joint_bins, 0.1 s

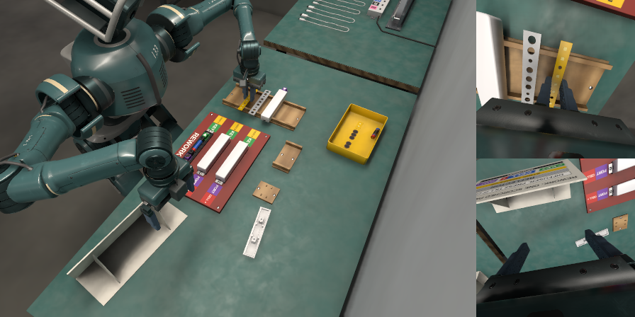R joints 116 51 -96 94 -72 104 -136, 460 -269 994, 0 0 -100, 0 100 0, 110. L joints 106 89 -116 138 -97 84 -35, 283 325 787, 0 0 -100, -100 -8 0, 17. Torso joints 259. Base. Camera 810 -506 1682, -35 50 -79, 83 56 -1

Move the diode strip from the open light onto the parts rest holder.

128 128 128 128 128 128 128 255 128 128 128 128 128 128 128 74 128 128 128 128
